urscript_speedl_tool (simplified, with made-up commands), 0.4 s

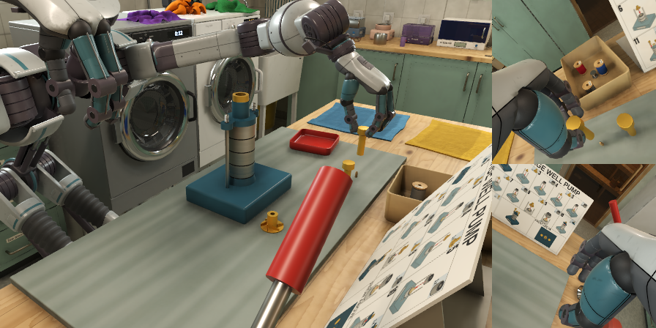R -202 155 483, 1 100 0, 82 -1 -57, 48, tips 22 23 153, 34 93 155, 9 92 154. L 276 327 881, 2 100 -1, -87 3 50, 17, tips 22 -40 153, 34 -78 154, 9 -77 154. Camera 1374, 1 44 90, 100 -1 0

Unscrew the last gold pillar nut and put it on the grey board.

right: speedl(in_tool([0.000, 0.000, 0.000, 0.00, 0.00, 0.00]), a=5)
right: rq_move(152)
right: set_thumb([0.000, 0.000, 0.000])
right: set_index([0.000, 0.000, 0.000])
right: set_middle([0.000, 0.000, 0.000])
left: speedl(in_tool([0.001, 0.000, 0.016, 0.00, 0.00, 0.00]), a=5)
left: rq_move(250)
left: set_thumb([-0.003, 0.001, 0.001])
left: set_index([0.000, 0.000, 0.000])
left: set_middle([0.000, 0.000, 0.000])
